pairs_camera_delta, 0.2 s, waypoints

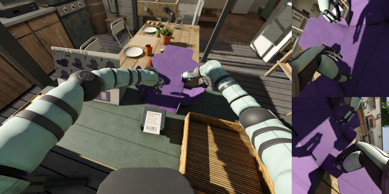R 259 -105 731, 14 31 94, -92 -30 24, 0, tips 15 34 103, 18 43 104, 3 43 105. L 76 -50 711, -10 54 83, -67 58 -46, 52, tips 13 -8 105, 18 -72 105, 4 -75 105. Base. Head 0 45. Camera 578, 0 -63 -78

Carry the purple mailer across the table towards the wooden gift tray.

R: position x=+1 y=+2 z=+1 rotation rx=+0.2 ry=+0.1 rz=+0.0 thumb thumb_x=+4 thumb_y=+26 thumb_z=-14 index index_x=-2 index_y=-15 index_z=-8 middle middle_x=+1 middle_y=-12 middle_z=-7 | L: position x=-7 y=-11 z=-21 rotation rx=+0.2 ry=+3.2 rz=+4.0 grip=-12 thumb thumb_x=+0 thumb_y=-4 thumb_z=+0 index index_x=+0 index_y=+5 index_z=+0 middle middle_x=+0 middle_y=+12 middle_z=+0 | base forward=+0 left=+0 turn_left=+0.0 | head pan=+0.1 tilt=+0.0
